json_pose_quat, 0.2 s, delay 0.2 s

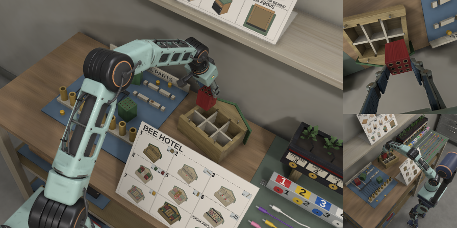R 740 -45 217, 43 -12 -90, 17 98 -5, 55. Base. Camera -166 -344 1201, 57 27 -78, 53 -84 9
{"arm": {"position": [0.740, -0.045, 0.217], "rotation": [0.223, 0.076, 0.971, -0.045], "gripper": 0.055}, "base": [0.000, 0.000, 0.000]}

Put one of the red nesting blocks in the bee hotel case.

{"arm": {"position": [0.751, -0.052, 0.188], "rotation": [0.253, 0.106, 0.961, -0.025], "gripper": 0.046}}
